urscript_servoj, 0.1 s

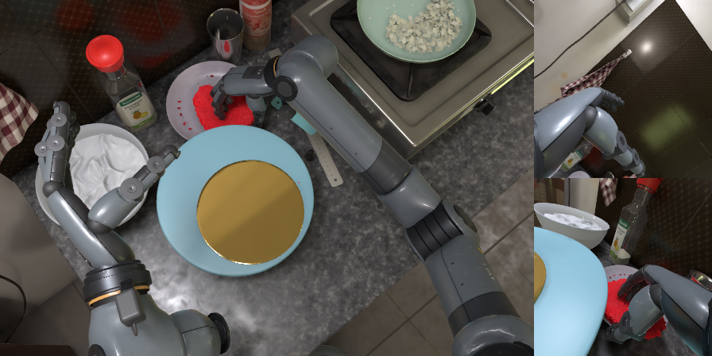R joints 33 33 -8 78 64 -72 -14, 675 -252 32, -7 28 -96, 87 48 8, 53, tips 17 2 124, 26 70 125, 6 73 125, -15 72 121. L joints 45 13 -30 127 -7 -74 123, 558 -36 467, 53 -85 -1, -85 -53 -5, 96, tips 17 13 122, 29 -106 124, 6 -107 125, -18 -107 121. Torso joints 588. Camera 297 -28 977, 24 -20 -95, -62 -79 1
servoj([0.5807, 0.5820, -0.1343, 1.3674, 1.1092, -1.2612, -0.2445]) # right
rq_move(113) # right
set_thumb([0.017, 0.002, 0.124]) # right
set_index([0.026, 0.070, 0.125]) # right
set_middle([0.006, 0.073, 0.125]) # right
set_ring([-0.015, 0.072, 0.121]) # right
servoj([0.7895, 0.2324, -0.5155, 2.2143, -0.1179, -1.2879, 2.1427]) # left
rq_move(0) # left
set_thumb([0.017, 0.013, 0.122]) # left
set_index([0.029, -0.106, 0.124]) # left
set_middle([0.006, -0.107, 0.125]) # left
set_ring([-0.018, -0.107, 0.121]) # left
set_torso([0.588])

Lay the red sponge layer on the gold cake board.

servoj([0.5606, 0.5856, -0.1235, 1.3866, 1.1159, -1.2597, -0.2485]) # right
rq_move(205) # right
set_thumb([0.018, 0.034, 0.121]) # right
set_index([0.025, 0.055, 0.121]) # right
set_middle([0.006, 0.068, 0.123]) # right
set_ring([-0.014, 0.068, 0.121]) # right
servoj([0.7901, 0.2323, -0.5153, 2.2123, -0.1174, -1.2870, 2.1428]) # left
